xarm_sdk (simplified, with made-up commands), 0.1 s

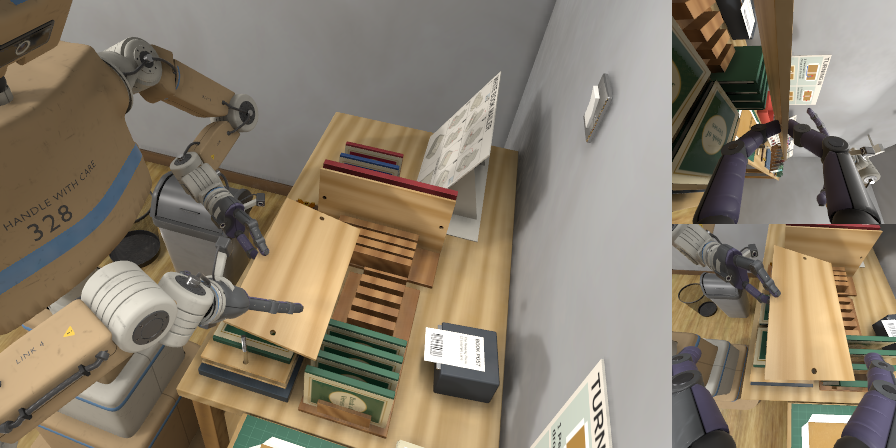R 408 -21 253, -3 71 -71, 100 4 -1, 126, tips 0 -97 131, 0 96 132. L 379 117 196, 85 -53 -4, 5 0 100, 0, tips 0 7 145, 0 -9 146. Base. Camera 680 -473 914, -19 69 -69, 94 32 6
right.set_servo_cartesian([408.0, -20.5, 253.5, -179.4, -45.1, 92.0])
right.set_gripper_position(850)
right.move_thumb(0.0, -96.6, 131.1)
right.move_index(0.0, 96.3, 132.5)
left.set_servo_cartesian([378.6, 116.8, 196.3, 92.4, 1.3, 57.9])
left.set_gripper_position(0)
left.move_thumb(0.0, 7.0, 145.3)
left.move_index(0.0, -8.8, 145.7)
base.move(0.0, 0.0, 0.0)

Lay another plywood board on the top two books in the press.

right.set_servo_cartesian([407.5, -12.6, 254.4, -179.7, -45.2, 92.0])
right.move_thumb(0.0, -96.4, 131.2)
right.move_index(0.0, 96.6, 132.7)
left.set_servo_cartesian([342.8, 112.6, 175.8, 83.3, -4.6, 58.1])
left.move_thumb(0.0, -20.6, 127.6)
left.move_index(0.0, 31.2, 117.0)
